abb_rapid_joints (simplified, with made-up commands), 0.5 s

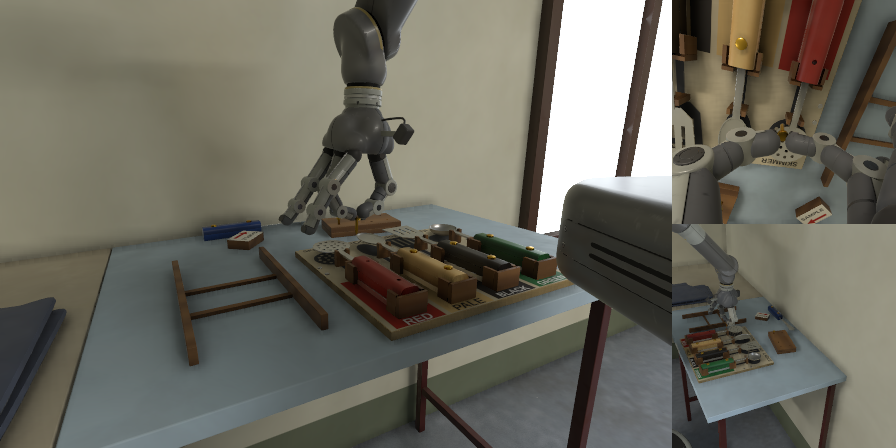R joints -31 26 9 112 -12 49 -99, 445 324 96, -4 7 -100, -56 82 8, 4, tips 0 -16 159, 30 110 168, 0 12 161, -30 113 166. Torso joints 718. Camera -166 371 248, 97 -2 -26, -3 -100 -2
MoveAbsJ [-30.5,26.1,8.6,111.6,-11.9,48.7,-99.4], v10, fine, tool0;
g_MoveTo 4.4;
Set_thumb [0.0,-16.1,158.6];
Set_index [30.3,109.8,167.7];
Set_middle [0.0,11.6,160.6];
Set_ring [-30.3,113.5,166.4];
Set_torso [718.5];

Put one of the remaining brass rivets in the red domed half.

MoveAbsJ [-35.1,19.8,8.8,123.6,-8.4,42.0,-93.7], v200, fine, tool0;
g_MoveTo 0.0;
Set_thumb [0.0,-13.3,157.3];
Set_index [30.3,109.9,167.6];
Set_middle [0.0,8.2,158.2];
Set_ring [-30.3,117.6,163.0];
